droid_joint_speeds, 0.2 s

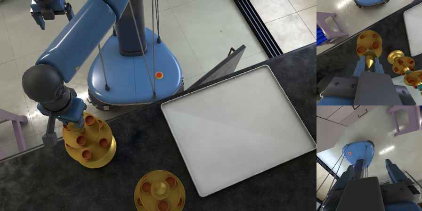R joints 2 -30 140 0 -109 -2, 240 -220 195, 0 0 -100, 0 -100 0, 94. L joints -32 61 34 0 -96 -168, 639 -127 308, 0 0 -100, 33 94 0, 27. Torso joints 835. Base. Camera 910 74 1062, -37 3 -93, 8 100 0

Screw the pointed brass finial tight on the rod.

[0.00, 0.00, 0.00, 0.00, 0.00, 0.00, 0.00, 0.00, 0.00, -0.01, 0.00, 0.00, 0.37, 0.56, 0.000, 0.000, 0.000, 0.00]
